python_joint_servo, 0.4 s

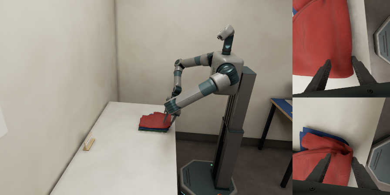R joints 65 47 -119 121 -153 57 9, 446 -221 875, 28 11 -95, -96 0 -28, 60. L joints 61 13 -112 108 -146 75 20, 451 -32 876, 29 -10 -95, -96 0 -29, 59. Torso joints 931. Base. Camera 513 1566 1869, 8 -90 -42, -99 -10 3
right.servo_j([1.131, 0.827, -2.076, 2.112, -2.676, 1.002, 0.149])
right.gripper.move(0.060)
left.servo_j([1.064, 0.232, -1.955, 1.893, -2.546, 1.309, 0.346])
left.gripper.move(0.059)
torso.move(0.931)
base.move(0.000, 0.000, 0.000)

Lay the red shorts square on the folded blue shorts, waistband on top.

right.servo_j([1.223, 0.844, -2.080, 2.160, -2.494, 1.010, 0.079])
right.gripper.move(0.073)
left.servo_j([1.128, 0.245, -1.917, 1.933, -2.388, 1.306, 0.310])
left.gripper.move(0.072)
